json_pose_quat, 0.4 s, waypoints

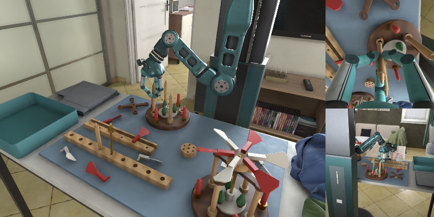R 165 -275 140, 0 0 -100, -69 72 0, 8, tips 0 -11 152, 11 7 152, -11 6 152. Base. Camera 860 179 566, -74 -43 -52, -51 86 1
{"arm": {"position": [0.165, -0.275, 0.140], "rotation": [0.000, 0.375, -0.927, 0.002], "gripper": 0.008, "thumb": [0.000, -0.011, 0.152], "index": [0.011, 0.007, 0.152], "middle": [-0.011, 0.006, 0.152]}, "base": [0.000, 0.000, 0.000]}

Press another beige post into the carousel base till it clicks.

{"arm": {"position": [0.167, -0.277, 0.135], "rotation": [0.009, 0.375, -0.927, -0.005], "gripper": 0.000, "thumb": [0.000, 0.005, 0.143], "index": [-0.009, -0.005, 0.138], "middle": [0.010, -0.006, 0.138]}}
